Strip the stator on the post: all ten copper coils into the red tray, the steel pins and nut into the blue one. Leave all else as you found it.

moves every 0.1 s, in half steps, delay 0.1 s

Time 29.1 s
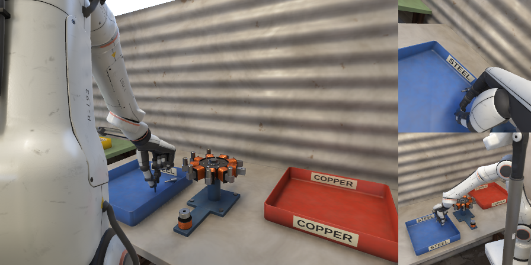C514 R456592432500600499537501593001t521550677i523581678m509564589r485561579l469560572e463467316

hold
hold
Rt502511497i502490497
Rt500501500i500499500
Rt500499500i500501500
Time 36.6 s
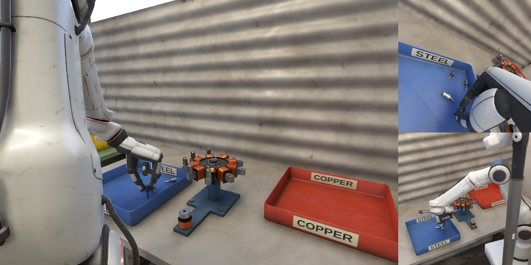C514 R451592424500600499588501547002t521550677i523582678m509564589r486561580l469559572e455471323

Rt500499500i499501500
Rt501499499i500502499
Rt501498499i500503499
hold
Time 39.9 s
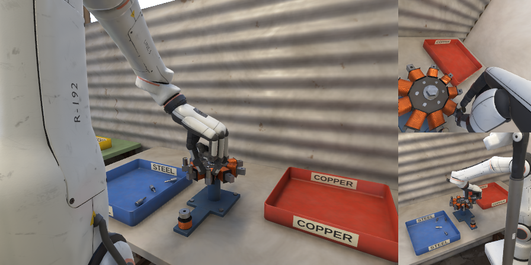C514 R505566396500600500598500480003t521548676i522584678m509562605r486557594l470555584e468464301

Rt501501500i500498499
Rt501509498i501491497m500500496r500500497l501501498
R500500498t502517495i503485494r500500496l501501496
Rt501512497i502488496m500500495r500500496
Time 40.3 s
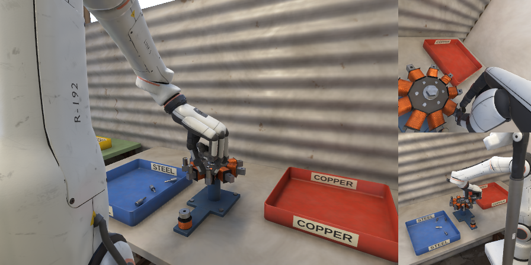C514 R505566396500600500598500480001t522549676i523582678m509562604r486557592l470556583e468464301

R500492498t501513497i502487496m500500495r500500496l501501496
R500482498t501513496r500500496l501501497
R500470498t501514496i502485495m500500496r500501496l500501497
R500462498t501516495i502483494m500500496r499501496l500500497
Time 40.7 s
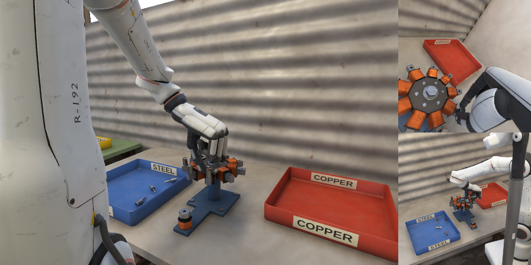C514 R505564396500600500598500480001t522550676i523581678m509562598r486557587l470557578e468464301

R501456496t502517494i503483493m500500496r499501496l500501497
R501462496t501512496i502490496m500500496r500501496l500501497
R489464506i502489496m500500496r500501497l500501497
R476472512t499497502i499505503m500500512r500499512l501497510
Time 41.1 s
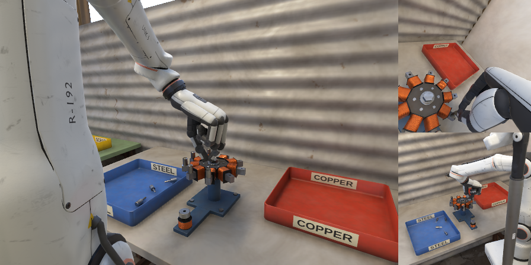C514 R504555396500600500598500480000t522557674i524573675m509562593r486559582l469559574e468463298

R482484509t499498502i499504503
Rt499500502i499501502
Rt500503501i500497501l500500502
R500498498t500495500i499505500
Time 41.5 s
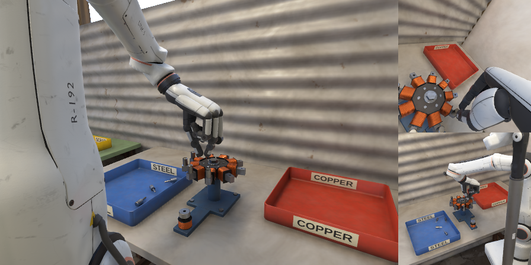C514 R501553398500600500598500480000t521556677i523576679m509562605r486557594l470555584e467463299

R500498498t500490500i499510499
Ri499510499
hold
hold
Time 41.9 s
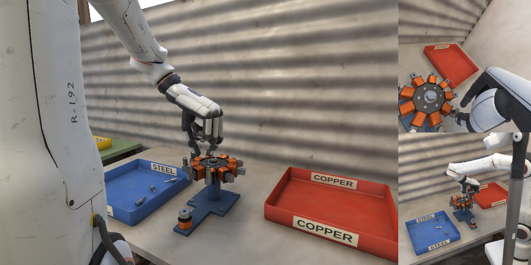C514 R501553398500600500598500480005t521547677i522585678m509562606r486557594l470555585e467463299

hold
R503502494
R512510490
R518520487
R516532488
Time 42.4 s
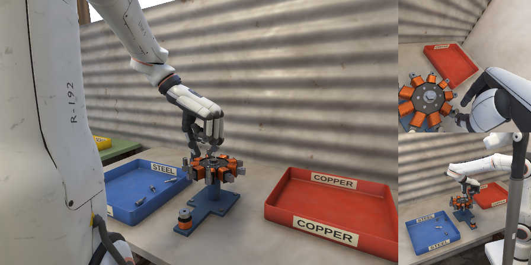C514 R502554398500600500598500480006t521547677i522586678m509562606r486557594l470555585e467463299

R511540492
R507536495
R503530496
R500524498
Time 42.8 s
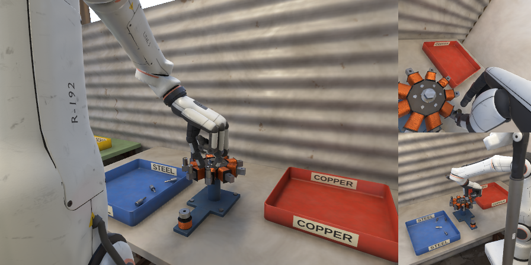C514 R505562396500600500598500480006t521547677i522586678m509562606r486557594l470555585e468463300

R500520498
R500510498
hold
hold
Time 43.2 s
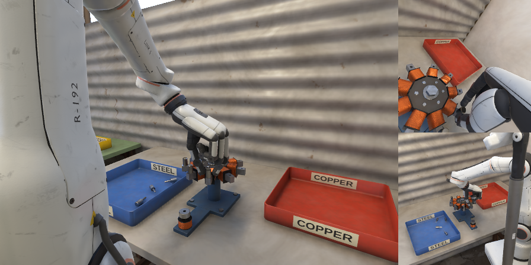C514 R505566396500600500598500480006t521546677i522586678m509562606r486557594l470555585e468464301

Rt500505500i500497501
Rt500506500i500496501
Rt500503500i500494500
Rt500503499
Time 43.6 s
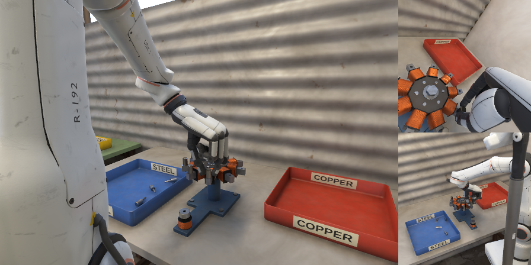C514 R505566396500600500598500480003t521549677i522584679m509562606r486557594l470555585e468464301

Rt501513496i502487496m500499498r500500498l500500498
Rt502523492i504478491m500499495r500500496l501500496
R500496498t503529489i505472488r500500496l501501496
R500484498m500500495r500500496l501501496
R502472498m500500495r500500496l501501496
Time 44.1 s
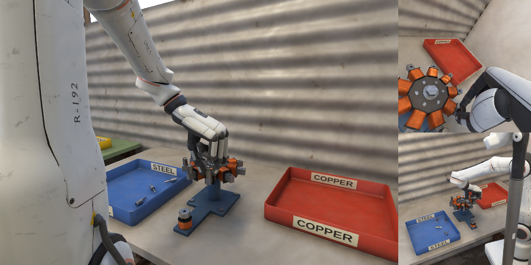C514 R505566396500600500598500480000t521551677i522581678m509562601r486557590l470556580e468464301

R502462498r500500496
R500458498m500500496r500501496l500501497
R499460496t503527490m500500496r500501496l500501497
R494460501t503524492i505476491m500500496r500501496l500501497
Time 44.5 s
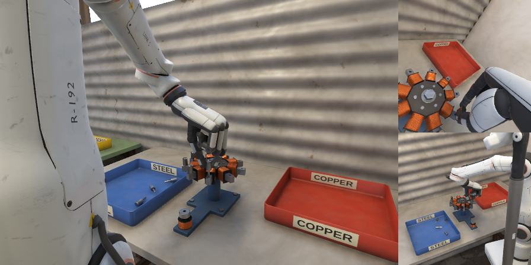C514 R505559396500600501598500480000t521551676i522581678m509562596r486558585l470557577e468463299

R473462516t502517495i503483494m500500496r499501496l500501497
R451468531t502515495i502485495m500501496
R429484544t502518494i501482493r499502498l500501499
R415496552t503521493i503480492m500502498
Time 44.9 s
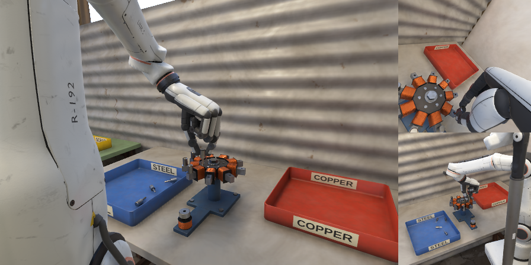C514 R499551400500600501598500480000t521550677i523582679m510563591r486559580l469559573e467463300

R411502555t503524492i504477491r500502499
R411506553t504527491i505474490
R413516553t504528490i505473489
R415530552
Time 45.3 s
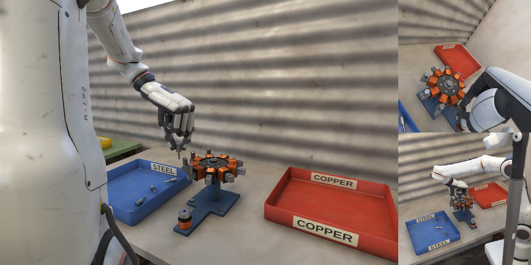C514 R480551411501600500598499480001t521551677i524582678m510565589r486561580l469559572e463466313

R422544549i502472488
R426554545
R427564543
R433572540t506527490
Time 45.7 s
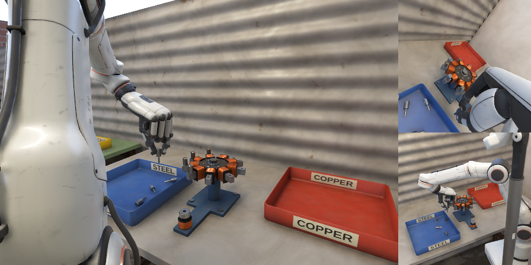C514 R462560422501600499598499479000t520552676i525582679m510565589r486561580l469559572e456472327

R444580534
R455586528
R471592518
R487590508t507527490
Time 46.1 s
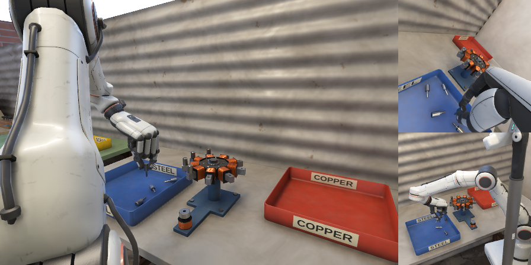C514 R449577430501600499598499479000t520552676i525582679m510565589r486561580l469559572e449481339

R498568500
R500542498
R501518496
Rt507526490i502473489
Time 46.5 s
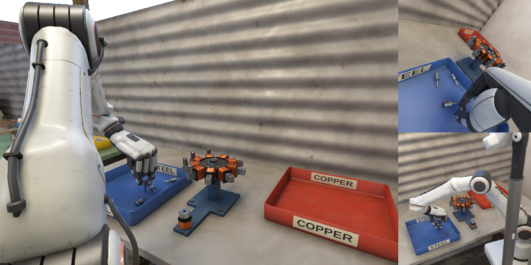C514 R447592431500600500598500480000t521552676i525582679m510565589r486561580l469559572e447485344

Rt507524491i502475490
Rt506517495i502483494r499501499l500501499
Rt502510497i502490497r500501499
Rt498502499i500498499r501500500l500499500
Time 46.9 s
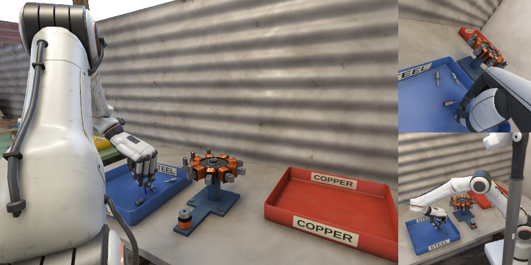C514 R447593431500600500598500480001t525551677i523582679m510564589r485561579l469560572e447485344

Rt497500500i499500500r500499501
Rt497499500i499501500l501499501
Rt499499500i500501500
Rt499498499i500502499
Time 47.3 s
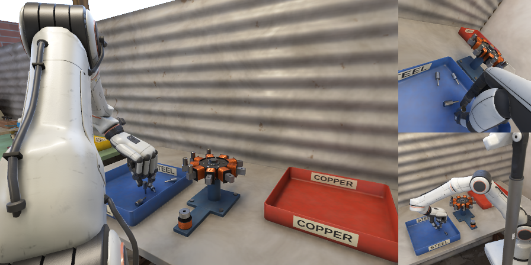C514 R447592431500600500598500480004t523549677i522584679m510564589r486560580l469559572e447485344

Rt500497499i500503499
hold
R500494498t500499500m500498506r500498503l500500503
R502476498m499500506r500498509l501498504
